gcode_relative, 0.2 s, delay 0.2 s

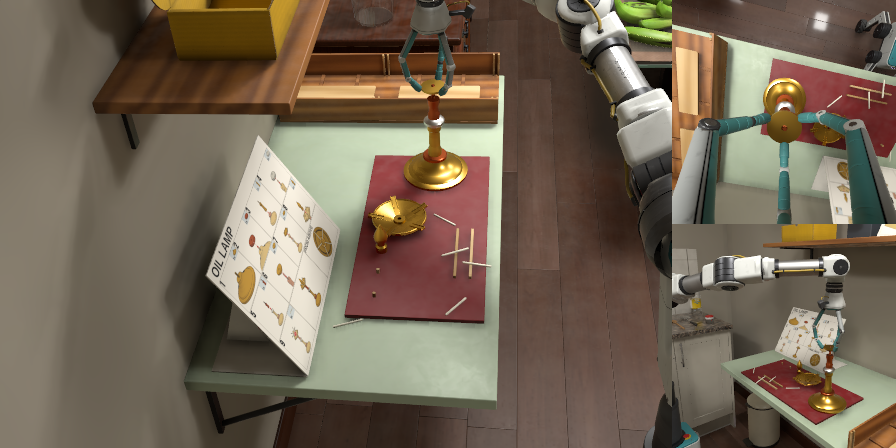R 404 -795 1072, 0 0 -100, 38 93 0, 47, tips 0 -29 199, 26 15 199, -26 15 199. Base. Camera 384 891 2134, 12 -75 -65, -99 -8 -10

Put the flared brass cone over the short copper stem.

G91 G1 X0.1 Y0.1 Z-3.0 A0.0 B0.0 C0.0 S32.0
